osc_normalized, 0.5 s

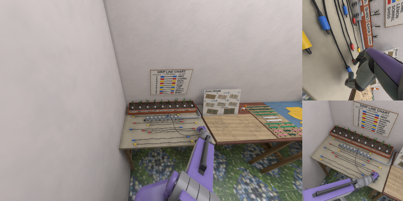R 450 -451 20, -2 -57 -82, 100 -4 0, 10, tips 17 27 105, 18 68 105, 6 36 87, -9 31 78, -18 32 70. Base. Camera 38 150 893, 74 -17 -64, -23 -97 0

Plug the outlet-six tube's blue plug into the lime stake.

[-0.004, -0.045, -0.126, 0.000, 0.000, 0.000, 0.79, 0.000, 0.000, 0.000, 0.000, 0.000, 0.000, 0.000, 0.000, 0.000, 0.000, 0.000, 0.000, 0.000, 0.000, 0.000, 0.000, 0.000, 0.000]
